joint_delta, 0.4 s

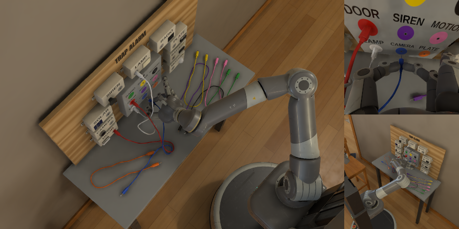R joints 43 55 85 117 79 -69 15, 722 158 94, 82 3 -57, 11 -99 10, 5, tips 0 -16 159, 30 108 171, 0 13 162, -30 95 177. Torso joints 496. Base. Camera 238 573 1490, 25 -29 -92, -70 -71 3

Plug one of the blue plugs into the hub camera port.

R495503498496495500500495t500514491i500498501m500478486r500496502 T501
